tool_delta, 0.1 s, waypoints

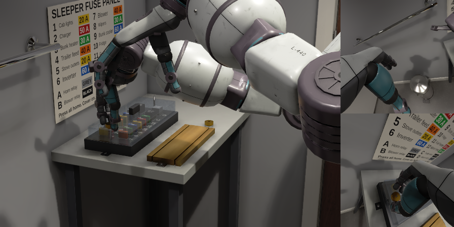R -165 501 1459, 0 100 0, -41 0 91, 36, tips 21 29 153, 33 85 155, 9 86 154. L -63 308 1113, 0 100 0, 100 0 1, 119, tips 21 13 152, 30 -130 154, 6 -130 154. Base. Camera 1408, 0 31 95, 100 1 0

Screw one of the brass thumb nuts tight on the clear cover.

R500500500500500478501t501500500i500500500m500500499 L500500500 B500500500
